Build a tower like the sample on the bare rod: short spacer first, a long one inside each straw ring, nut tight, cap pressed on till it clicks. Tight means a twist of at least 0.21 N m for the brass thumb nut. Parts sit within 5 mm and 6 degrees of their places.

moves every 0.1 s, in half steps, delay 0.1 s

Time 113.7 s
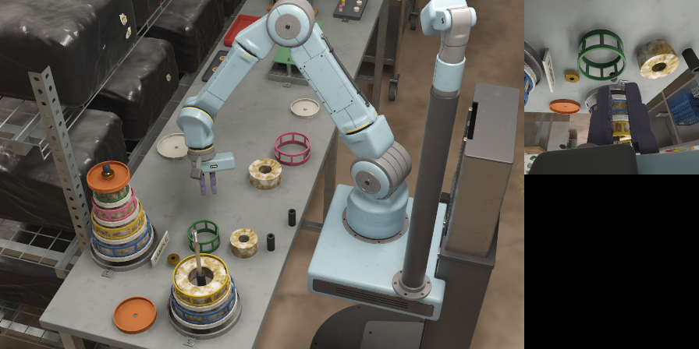C542 R456818578505595469599500515013e510711602

R477516605502520499500
R477516605501518502500
R477516605501518502500
R477518605500518500500e496536552
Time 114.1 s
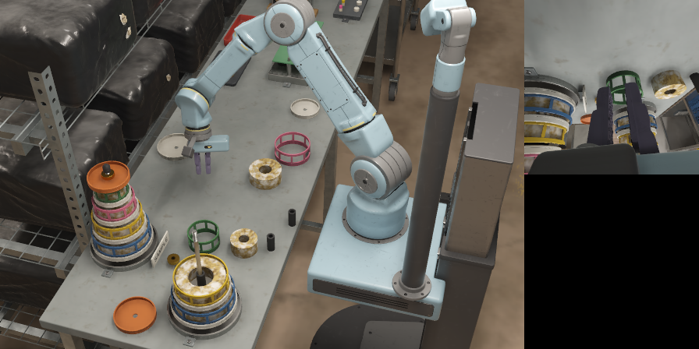C542 R451821602500595469600500501013e510717611

R478518604500518500500e496540552
R478518607500518500500e493540547
R476518603502518499500e491544543
R477520605502518499500e490548541
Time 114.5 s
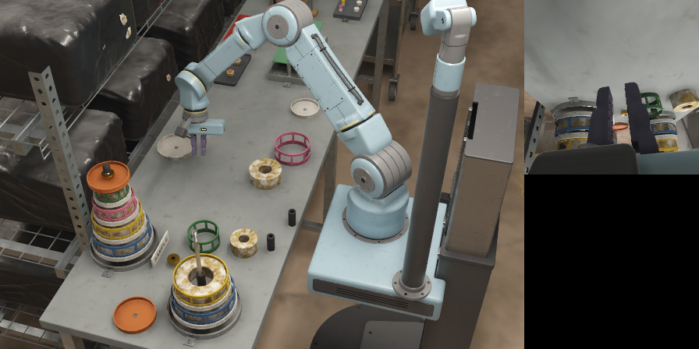C542 R446825625496595469599500487013e508725622

R479520602500518500500
R479520597501518502500
R484520576501512502500
R489516556500508500500
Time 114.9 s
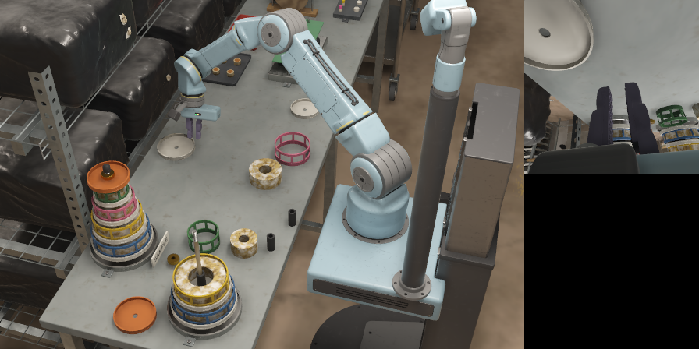C542 R441829647492595470596500473013e506736631

R492508527
R498502508
hold
hold
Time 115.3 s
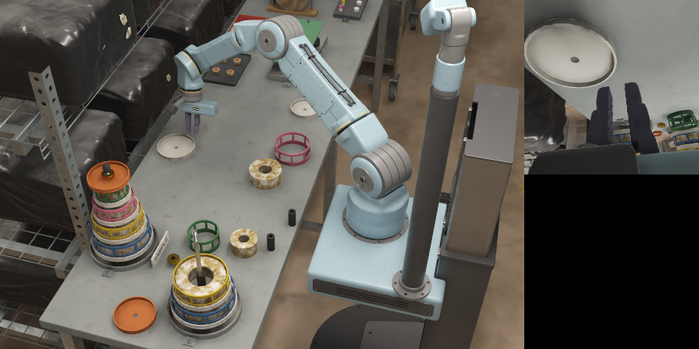C542 R439831655491595470595499470013e504742634

R498524492
R495548487
R496558488
R499552494
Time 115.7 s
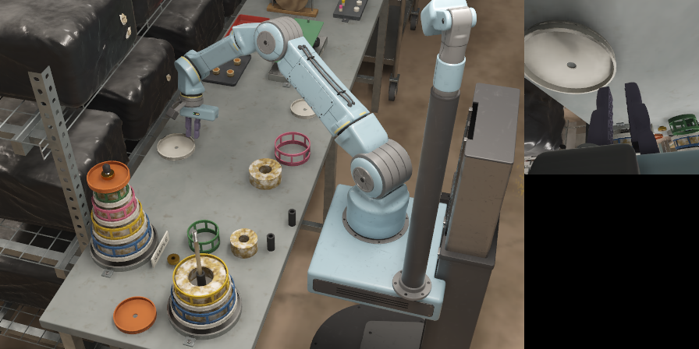C542 R439836654491595470595500470013e503744635

R503538496
R503528496
R504514498
hold
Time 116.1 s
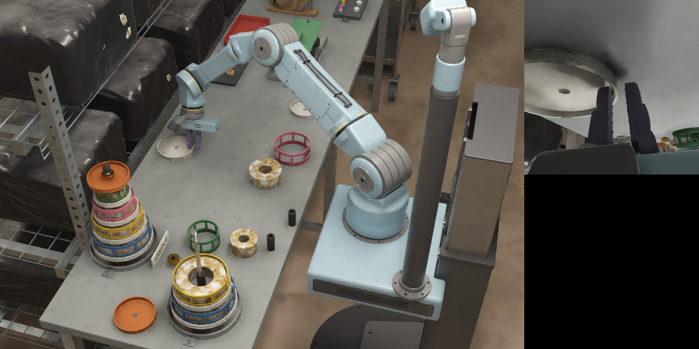C542 R439845653491595470595500470013e501749636

hold
hold
R500500500501500502487
hold
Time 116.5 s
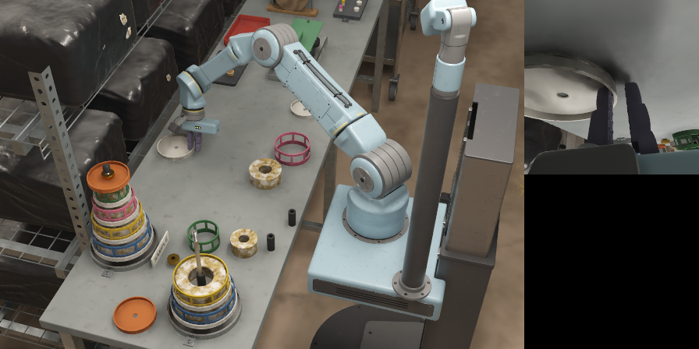C542 R439846652491595470595500470013e501749636

hold
hold
hold
hold
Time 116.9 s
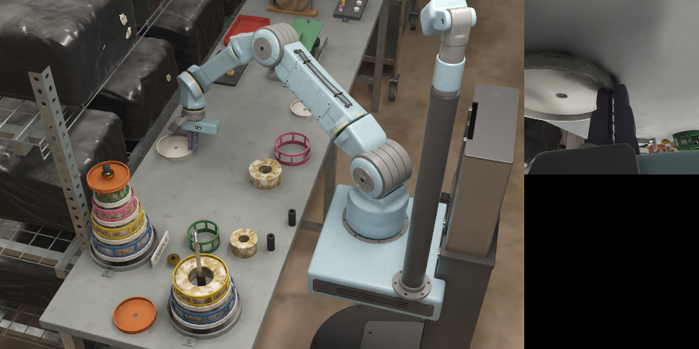C542 R439846652490595470595500470003e501749636

hold
hold
R501478488
R504456473500498500500e513462486
R509436452502488499500e516444475
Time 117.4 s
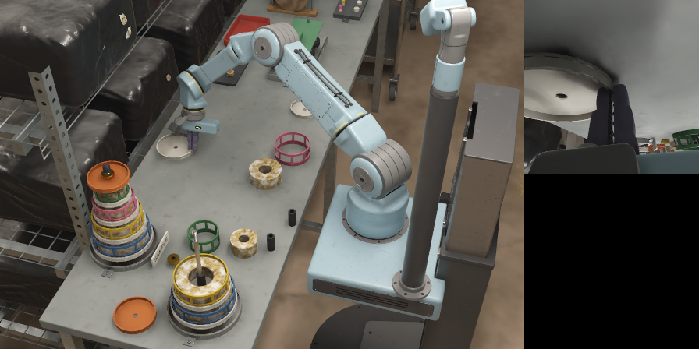C542 R440844652490595470595500470003e502747635

R513426439499478498500
R514422424499472498500
R517426421500472500500
R517426416500472500500
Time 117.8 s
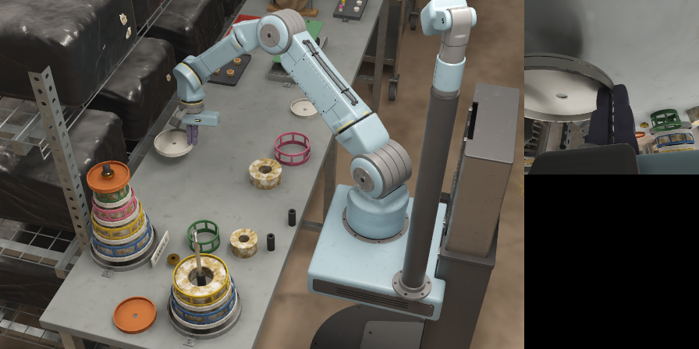C542 R442829639495595470599500484003e506734628

R517430416500472500500
R516434415499472498500
R517434412499472498500
R517436412500472500500
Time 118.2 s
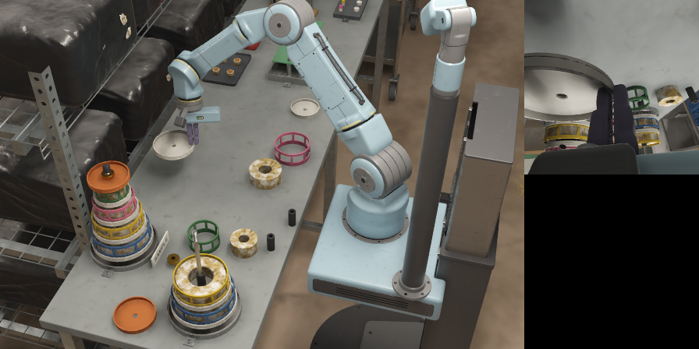C542 R446813620502595470600500505003e510720617

R517440409500470500500e524460456
R517444409500472500500
R517446409497472499500
R518448407497472499500
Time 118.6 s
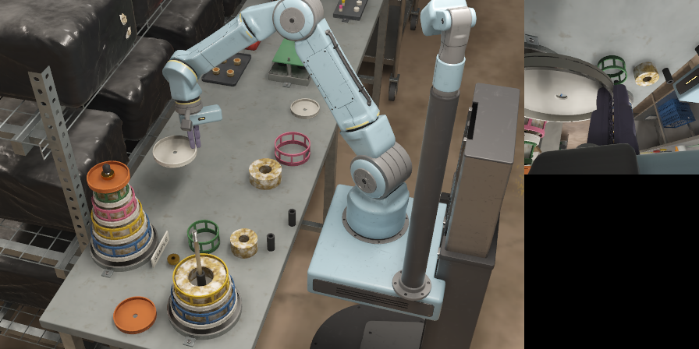C542 R450800600508595471596500527003e515711606

R517452405500472500500
R518454402500472500500
R518458402500472500500
R518462402500472500500
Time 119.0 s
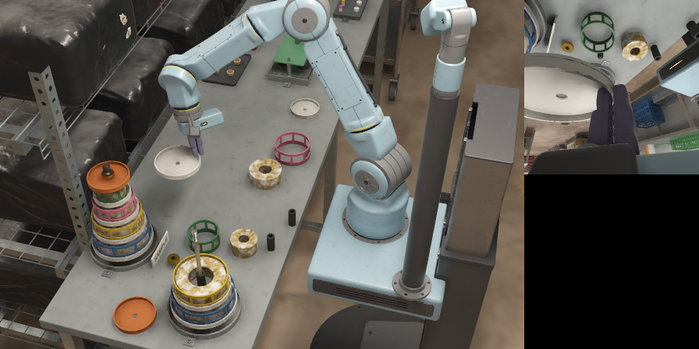C542 R454789579514595473588500547003e519704595

R519464399500472500500
R519470399499472498500e499492469
R520474397499472498500e494496472
R519480395498474501500
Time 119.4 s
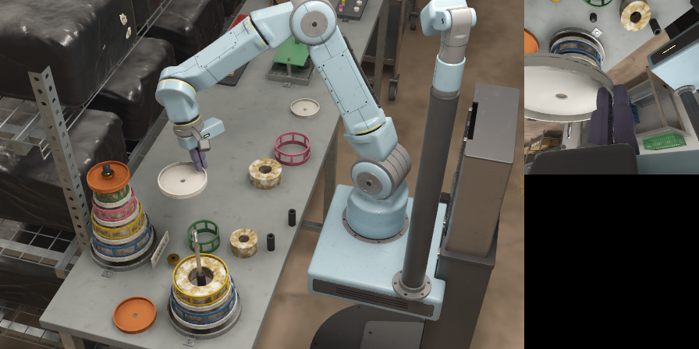C542 R458781557520595477576499565003e520701586

R519484395498474501500
R518490398500472500500
R517494405500474500500
R515496422500482500500
